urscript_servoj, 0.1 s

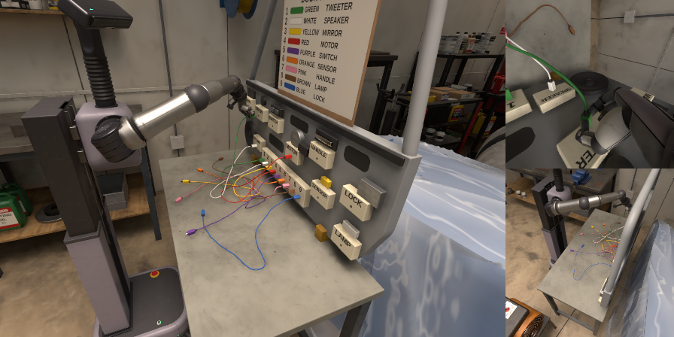R joints 114 -5 68 52 -75 -52 -55, 640 136 297, 68 -31 -66, 0 91 -42, 4, tips 15 27 91, 15 49 92, 6 38 52, -8 35 47. Torso joints 807. Base. Camera 177 -978 673, 34 81 -48, 93 -37 3
servoj([1.9874, -0.0854, 1.1888, 0.9107, -1.3013, -0.9149, -0.9591])
rq_move(242)
set_thumb([0.015, 0.027, 0.091])
set_index([0.015, 0.049, 0.092])
set_middle([0.006, 0.038, 0.052])
set_ring([-0.008, 0.035, 0.047])
set_torso([0.807])
set_base([0.000, 0.000, 0.0000])

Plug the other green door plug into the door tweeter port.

servoj([1.9728, -0.1050, 1.2002, 0.8608, -1.2846, -0.9367, -0.9927])
rq_move(255)
set_thumb([0.018, 0.049, 0.076])
set_index([0.020, 0.028, 0.075])
set_ring([-0.008, 0.035, 0.048])
set_base([0.000, 0.000, -0.0001])
